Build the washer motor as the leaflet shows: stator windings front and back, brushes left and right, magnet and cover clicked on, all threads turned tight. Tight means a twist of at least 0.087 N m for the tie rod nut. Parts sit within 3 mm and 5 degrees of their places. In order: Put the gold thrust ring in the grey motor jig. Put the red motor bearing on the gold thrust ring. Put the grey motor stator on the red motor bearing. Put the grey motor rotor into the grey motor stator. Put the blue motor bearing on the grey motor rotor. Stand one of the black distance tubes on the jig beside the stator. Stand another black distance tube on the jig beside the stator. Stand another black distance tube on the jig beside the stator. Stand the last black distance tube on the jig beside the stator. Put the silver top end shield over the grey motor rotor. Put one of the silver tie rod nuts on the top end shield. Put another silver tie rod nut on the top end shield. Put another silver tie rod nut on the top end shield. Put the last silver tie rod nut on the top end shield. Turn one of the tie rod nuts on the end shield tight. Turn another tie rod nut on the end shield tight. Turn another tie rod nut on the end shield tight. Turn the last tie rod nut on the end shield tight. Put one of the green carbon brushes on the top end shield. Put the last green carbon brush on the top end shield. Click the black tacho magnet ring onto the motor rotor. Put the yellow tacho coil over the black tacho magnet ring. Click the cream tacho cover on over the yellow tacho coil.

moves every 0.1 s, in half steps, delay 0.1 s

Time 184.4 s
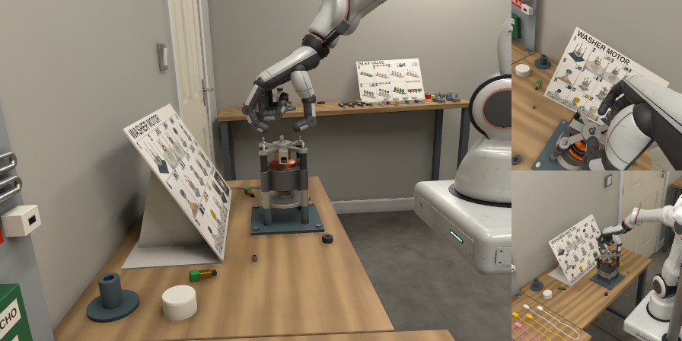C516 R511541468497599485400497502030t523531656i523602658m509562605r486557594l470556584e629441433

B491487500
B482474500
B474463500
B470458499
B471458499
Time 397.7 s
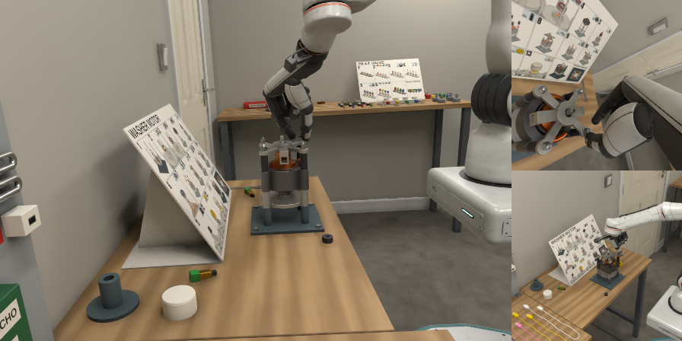C516 R520545482525594523431501572011t518542677i522586678m509562605r486557594l470555585e626440464

R507498453t506508498
R542498467t505509498
R554500500t501502500
R533500532
R498502550t499499500
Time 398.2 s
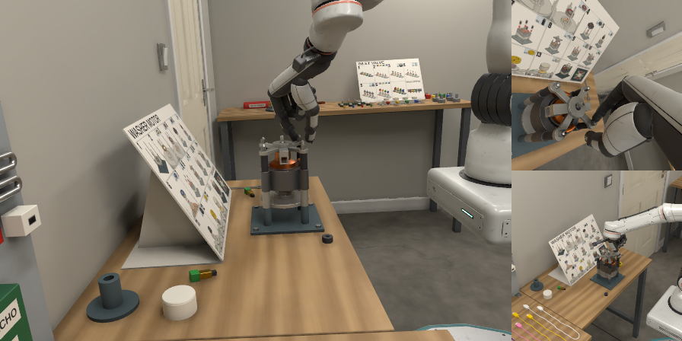C516 R524544476524594524430499572009t522548677i522593680m509562605r486557594l470555585e627440464

R460498537i500495499
R447498501i500499500
R468500469t501501500
R506498452t507508499i500501500
R541498465t506509499
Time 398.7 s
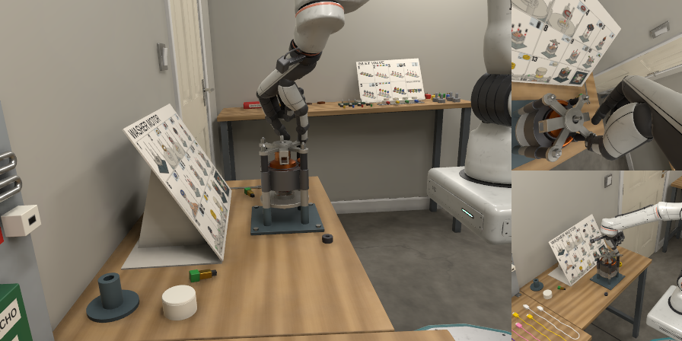C516 R518545477525594523431500572009t520543677i522586678m509562605r486557594l470555585e622441463

R554498500t501502500
R536500532
R498502550t499499500i500493498
R460498537t499499500i500494499
R446498502i500499500
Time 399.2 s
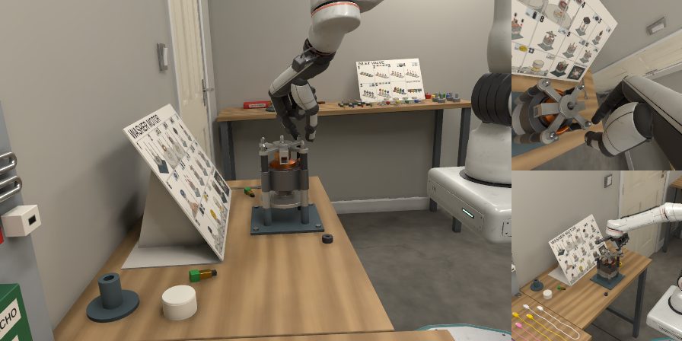C516 R523544481524594523431500572006t522547677i522587678m509562605r486557594l470555585e628440464

R467500471
R507498453t506508498
R541498465t505509498
R556500499t501502500
R535500523
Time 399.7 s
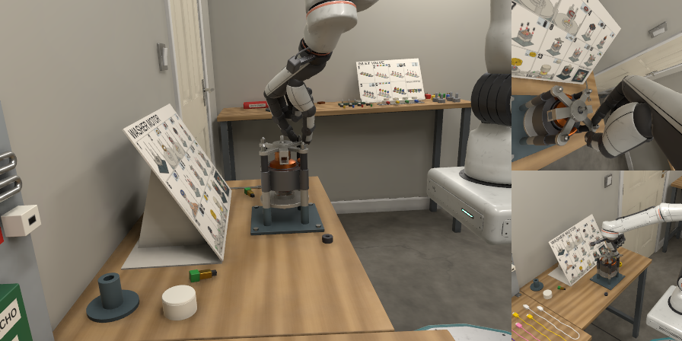C516 R522544474524594524430499572007t522547676i522589679m509562605r486557594l470555585e625440463

R499502524
R472498511497498500500t499499500i500493498
R479498505496492502500
R498498503495484506500i500499500
R506498505492478511500i500501501
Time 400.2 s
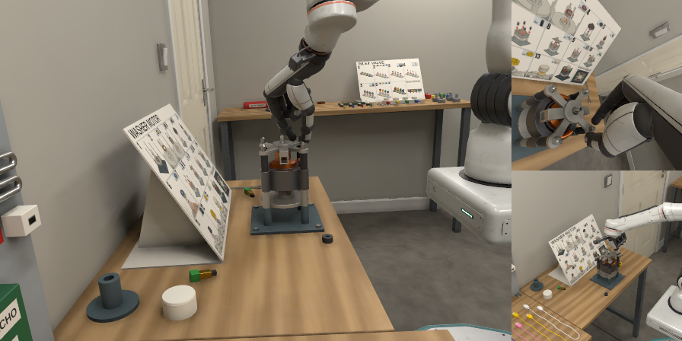C516 R521544478522595523428500569006t521546677i522585677m509562605r486557594l470555585e627440464

R508498503489474514500
R508496503486470515500i500501500
R506498505485470514500
R506498505486470512500
R505498504486472512500
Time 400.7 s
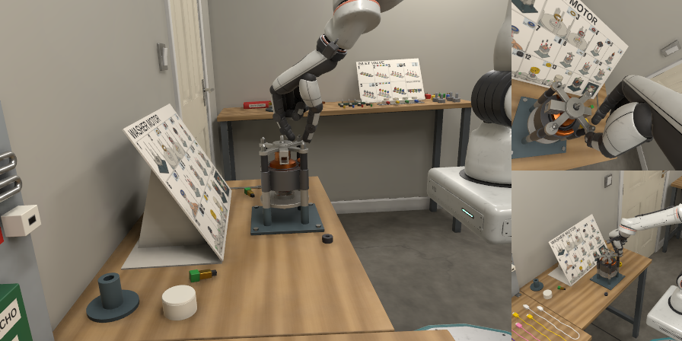C516 R522544478506599515412498548007t521546677i522586678m509562605r486557594l470555585e643440467

R505498504484472511500
R504498505486476509500
R501496506490484507500
R502498504495490504500
R500500503
